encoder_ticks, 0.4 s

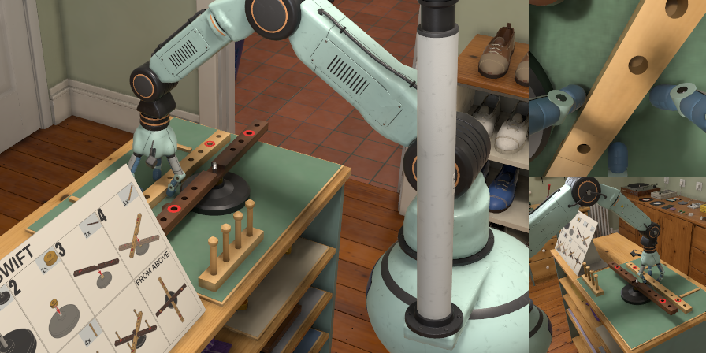R joints 0 45 82 1 43 -1, 587 -3 880, 5 1 -100, 100 0 5, 58, tips 0 -37 147, 32 18 146, -32 18 147. Torso joints 291. Base. Camera -315 1208 1863, 39 -74 -54, -88 -48 2
2053,2557,2980,2054,2543,2038,58,0,-37,147,32,18,146,-32,18,147,291,0,0,2048

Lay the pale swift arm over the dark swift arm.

2052,2560,2980,2054,2538,2038,37,0,-24,147,22,12,146,-21,12,147,291,0,0,2048
